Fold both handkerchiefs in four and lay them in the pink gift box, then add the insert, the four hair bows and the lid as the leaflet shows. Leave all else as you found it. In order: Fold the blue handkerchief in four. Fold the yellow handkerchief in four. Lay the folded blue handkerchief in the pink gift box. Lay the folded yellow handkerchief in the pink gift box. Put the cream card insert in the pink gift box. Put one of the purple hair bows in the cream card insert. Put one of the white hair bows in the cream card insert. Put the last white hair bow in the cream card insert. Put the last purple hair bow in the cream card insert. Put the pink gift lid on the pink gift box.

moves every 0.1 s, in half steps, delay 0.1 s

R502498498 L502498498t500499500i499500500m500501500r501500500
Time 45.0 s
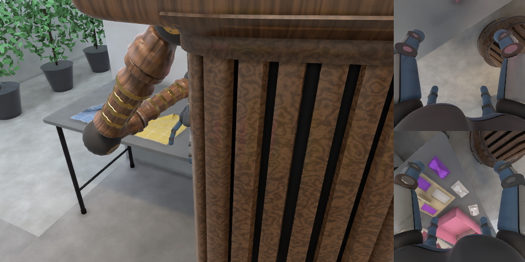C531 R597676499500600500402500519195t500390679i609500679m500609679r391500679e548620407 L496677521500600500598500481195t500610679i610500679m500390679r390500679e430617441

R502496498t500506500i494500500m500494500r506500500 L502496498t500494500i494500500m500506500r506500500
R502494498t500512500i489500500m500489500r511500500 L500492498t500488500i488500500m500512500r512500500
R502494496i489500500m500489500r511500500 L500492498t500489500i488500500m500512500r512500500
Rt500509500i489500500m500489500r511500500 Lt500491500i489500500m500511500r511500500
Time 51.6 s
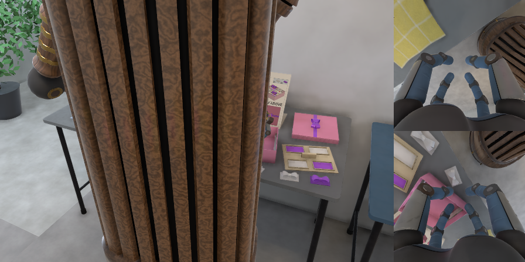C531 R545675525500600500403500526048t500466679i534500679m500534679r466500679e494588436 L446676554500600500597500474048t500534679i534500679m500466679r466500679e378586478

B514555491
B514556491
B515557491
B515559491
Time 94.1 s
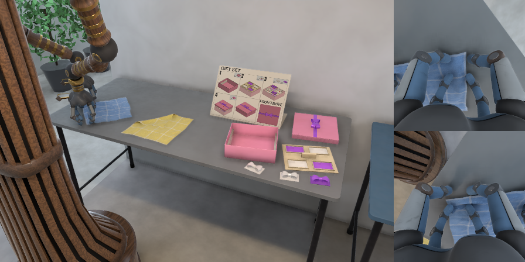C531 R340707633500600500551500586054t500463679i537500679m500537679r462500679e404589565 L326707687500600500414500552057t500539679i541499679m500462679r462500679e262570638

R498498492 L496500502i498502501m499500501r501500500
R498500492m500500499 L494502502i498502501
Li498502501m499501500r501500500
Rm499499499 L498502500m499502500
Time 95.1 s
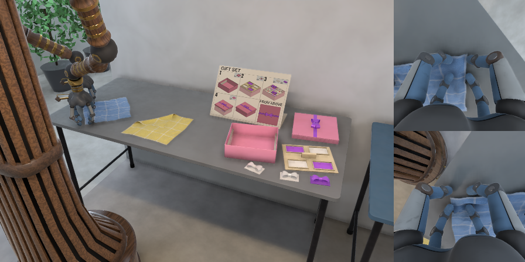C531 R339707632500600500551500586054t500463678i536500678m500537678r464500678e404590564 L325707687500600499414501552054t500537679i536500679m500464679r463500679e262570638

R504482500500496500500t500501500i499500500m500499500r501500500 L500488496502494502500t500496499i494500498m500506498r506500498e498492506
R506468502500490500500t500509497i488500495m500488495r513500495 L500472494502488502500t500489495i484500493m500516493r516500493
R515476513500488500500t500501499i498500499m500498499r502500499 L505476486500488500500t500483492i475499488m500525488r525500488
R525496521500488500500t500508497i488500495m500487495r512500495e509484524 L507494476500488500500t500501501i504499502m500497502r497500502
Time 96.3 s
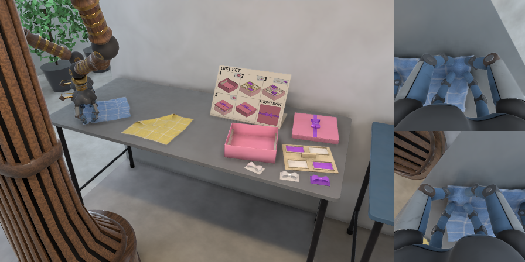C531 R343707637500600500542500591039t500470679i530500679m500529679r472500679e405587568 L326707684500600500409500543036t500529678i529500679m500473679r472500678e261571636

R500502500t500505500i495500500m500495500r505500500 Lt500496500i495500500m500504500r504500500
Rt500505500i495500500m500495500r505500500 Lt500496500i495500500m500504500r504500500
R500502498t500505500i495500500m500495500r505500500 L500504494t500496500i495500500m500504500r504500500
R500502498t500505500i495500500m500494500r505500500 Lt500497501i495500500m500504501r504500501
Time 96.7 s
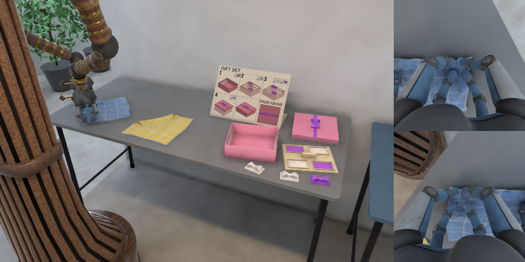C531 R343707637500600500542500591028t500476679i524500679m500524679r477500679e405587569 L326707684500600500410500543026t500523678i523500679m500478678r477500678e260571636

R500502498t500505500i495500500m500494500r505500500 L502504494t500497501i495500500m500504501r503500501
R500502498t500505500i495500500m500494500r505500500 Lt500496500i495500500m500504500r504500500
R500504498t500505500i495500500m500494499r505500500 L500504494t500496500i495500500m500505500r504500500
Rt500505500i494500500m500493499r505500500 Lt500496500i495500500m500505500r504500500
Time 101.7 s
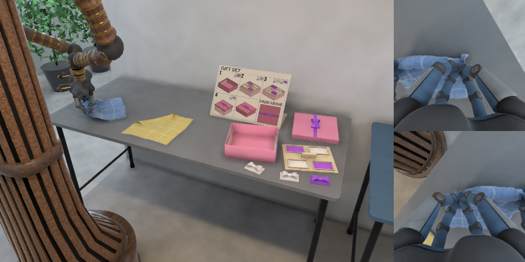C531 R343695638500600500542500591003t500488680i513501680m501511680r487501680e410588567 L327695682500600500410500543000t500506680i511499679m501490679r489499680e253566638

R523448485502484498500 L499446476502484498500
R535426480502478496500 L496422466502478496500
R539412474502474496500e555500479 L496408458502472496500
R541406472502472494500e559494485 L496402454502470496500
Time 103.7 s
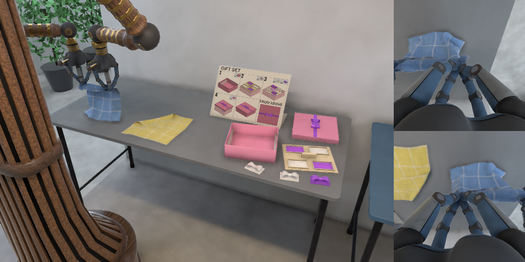C531 R381664647503600504466497594003t500488680i513501680m501510680r488502679e446576568 L338665667501600503406502467000t500506679i511499679m501490679r489499680e246574623

R538558572498500504500e467478552 L538558574498502502500
R535564568498500504500e459478556 L535562568498500502500
R527568555498500502500e449484547 L527568551498500500500
R502570504m500465472e459508514 L504570504500500500500
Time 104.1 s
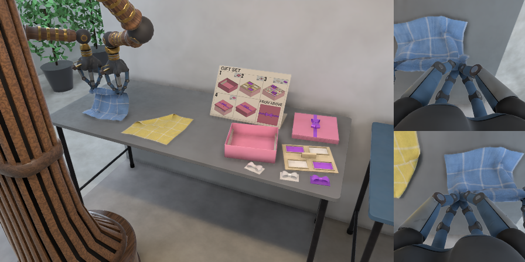C531 R389679663500600500466500594000t500490679i509498678m500506678r488504679e437572579 L345679683499600499406499467000t500506679i511499679m501490679r489499680e263576631

R480566457i466502473e477526479 L480566457
R473552439e488530467 L473548441
R479532449 L479530451
R489516473 L489516473
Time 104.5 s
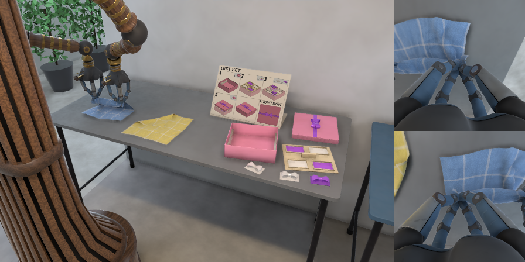C531 R385692655500600500466500594000t500490679i510498678m501507678r488504679e434578573 L342692676500600500406499467000t500506679i511499679m501490679r489499680e260580624

R498506494
hold
hold
hold
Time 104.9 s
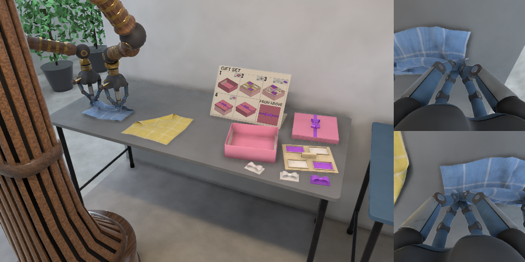C531 R384693654500600500466500594000t500490679i510498678m501507678r488504679e434578573 L341694674500600500406499467000t500506679i511499679m501490679r489499680e261581623

hold
hold
hold
R502498496 L500498498
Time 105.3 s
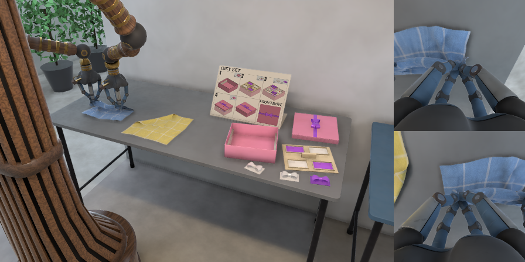C531 R384693654500600500466500594000t500490679i510498678m501507678r488504679e434578573 L341693674500600500406499467000t500506679i511499679m501490679r489499680e260581623

hold
R502500496 L500498498
hold
hold
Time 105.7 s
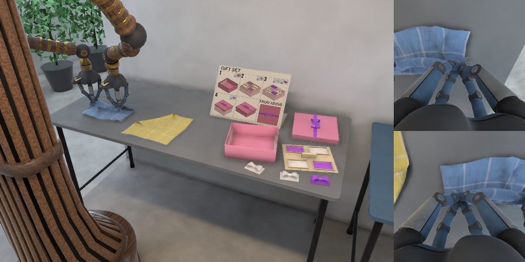C531 R384693654500600500466500594000t500490679i510498678m501507678r488504679e434579572 L341694674500600500406499467000t500506679i511499679m501490679r489499680e260581623

hold
hold
R497504478 L495504478500498500500
R494512460500498500500 L492510456
R493518448500496500500 L491516441500496500500
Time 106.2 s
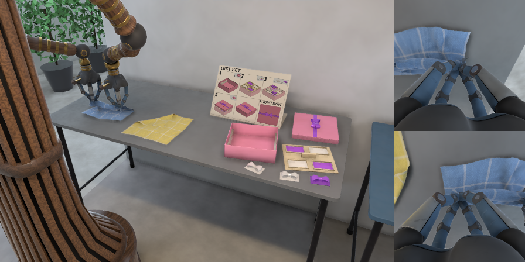C531 R384694651500600500466500594000t500490679i510498678m501507678r488504679e435581569 L340695671500600500406499466000t500506679i511499679m501490679r489499680e258582620

R495522448500496500500 L491520439500494500500
R496532464500496500500e497510486 L494532458
R501540484e484504505 L497542484
R502542498e477500513 L500544496
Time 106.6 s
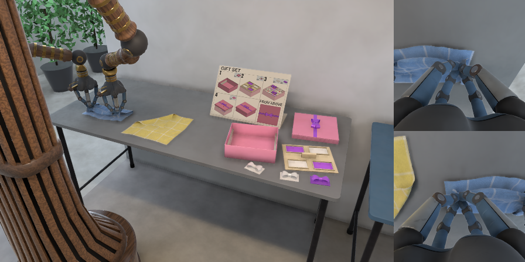C531 R383701642500600500463500593000t500490679i510498678m501507678r488504679e434584565 L338701661500600500407500464000t500506679i511499679m501490679r489499680e258585614

R502536502t500526482m499467473r538496471 L502536500t500473480i462501471m499535472r539501470
R504518498t500514488i478502482m499481483r525496481 L500520500t500486488i476501481m499522482r526501480
R502504492t500492497i507502497m499511499r496496496 L496506496t500510497i505501496m499495495r497501494
R503506490t500477500i527502503m499526502r477497502 L494506496t500527500i527501502m499476500r477501501
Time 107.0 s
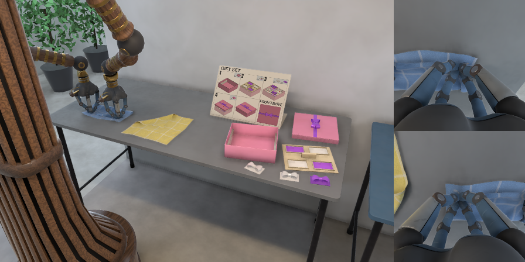C531 R383706642500600500463500593000t500489679i511498678m501507677r488503679e432584566 L339707662500600499407499464000t500506678i512500679m501490678r489499679e260586614

R504502492t500478501i526502502m499525502r475497501 L494502498t500528502i524500501m499474502r475501501
R504498494t500479502i525501503m500526503r477499502 L494498498t500528502m499473504r472500502
R502500492i518501501m500513501r483499501 L494500496t500522501i514499501m499488502r480500501
R502500492t500495501i514500502m500506501r488499501 L494500496t500518501i510499502r485500501
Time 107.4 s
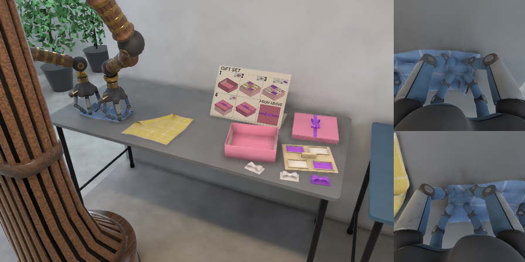C531 R384707641500600500463500593049t500465678i533500677m500533678r467500678e433584565 L337707661500600499407500464048t500533677i532501678m500465678r466500677e259586614

R502500492m500502501 L494500496t500513501i508499501
R502500492t500501500m500502501 L494500496t500496499i491500497m500508497r508500497
R502500492 L494500496t500478494i475501489m501523489r525500490
R502500492i505499502r499500501 L494500496t500469488i463501480m501534481r538500482
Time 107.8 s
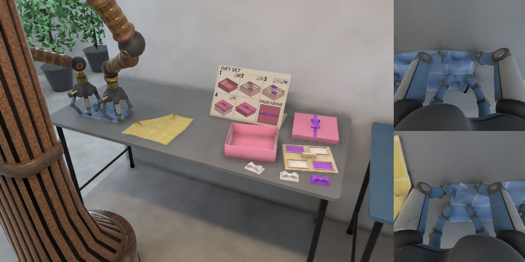C531 R384707640500600500463500593054t500462679i540501678m501537679r458500678e433585564 L336707661500600500407500464056t500543677i535499677m500467677r461500677e258586613

R505500490i503499502r500500501 L494498498t500477491i471500484m500527485r529500486
Ri502498502r502500500 L496498496t500489496i486500494m500513494r515500494
R503502490i501498502m499501500r505500500 L496498496t500501504i500498504m500499504r499500504
R503502490500500500500i500498502m499500500 L496498496t500506506i507498507m500493507r493499507
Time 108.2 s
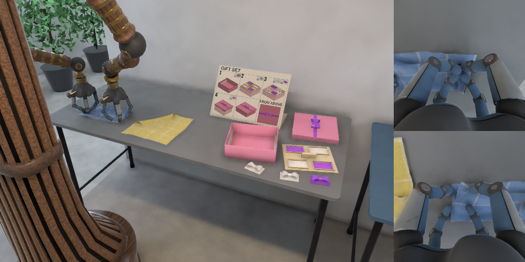C531 R385707639500600500463500593055t500463679i541501679m500537679r459500679e434585562 L335707660500600499407500464007t500517669i508502665m500491666r489501666e257586613

R503502490i499498502r504500500 L496498498t500507506i509498507m500492507r491499507
Rm500499500 L498498498t500506504i508498506m500492505r491499506
Ri499497501 Lt500504503i507499505m500493504r493500504
L500498496t500504502i506500504m500494503r494500503
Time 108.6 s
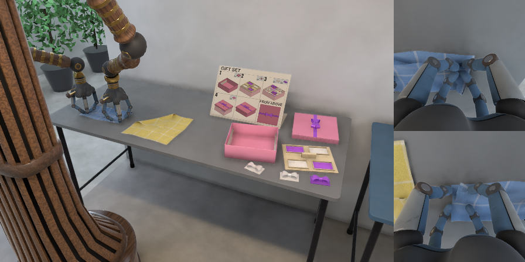C531 R385706639499600500463500593055t500463679i539501680m500537679r463500679e435585562 L334707660500600499407500464024t500524675i517500674m500481674r479500674e257586613

Ri499497501 Lt500503502i505500503m500495503r495500503
Lt500503502i504500503m500496503r496500503
Ri499497500 Lt500503502i504500502m500497502r496500502
hold
hold
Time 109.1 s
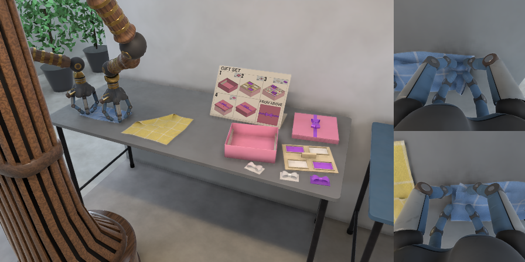C531 R385707638499600500463500593054t500463679i537500679m500537679r463500679e435585562 L334707660500600499407499464032t500527677i523500677m500475677r473500677e257586613

Lm500499501
R502492496 L500486500
R504472496 L502460502i502500501m500498501r498500501e483486511
R514456493i499500500 L504450502502508500500t500502501i502500501r498500501e483480521
R535448486i500502500 L506464504500522500500t500504501i507500501m500494501r495500501
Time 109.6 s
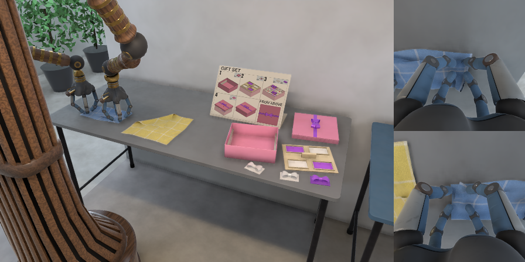C531 R386703638500600500463500593054t500463679i537498679m500537679r463500679e438585560 L334702661500600500406500465035t500529678i524500678m500474678r472500678e253583615

R555450479 L508478508500532500500t500508501i512500501m500490501r492500501
R569454478e560488465 L509482511500536500500t500508500i512500500m500489500r492500500
R575458476e562484465 L509482511500538500500r494500500
R575460476e558484465 L509482511500538500500i504500500
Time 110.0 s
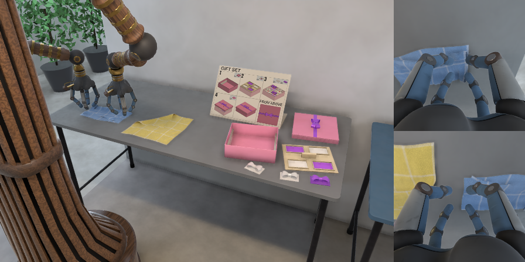C531 R398692634500600501463499593054t500463679i537500679m500537679r463500679e452583550 L336697663499600500401499489052t500537679i535500678m500465679r464500679e253578622

R575460476e554482465 L509484513500536500500
R575460476e552480465 L507484512498536500500
R573460474e550478467 L507484512498538500500
R571462476e548476468 L509484513500536500500
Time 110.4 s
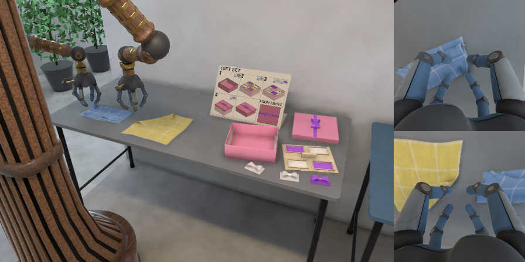C531 R414684629500600501463499593054t500463679i537500679m500537679r463500679e464579541 L338693666499600500402499518056t500538679i537500678m500462679r462500679e254573630

R563466479 L510486509500532500500
R547474482 L506488506500526498500
R529484489 L502490504500516498500
hold
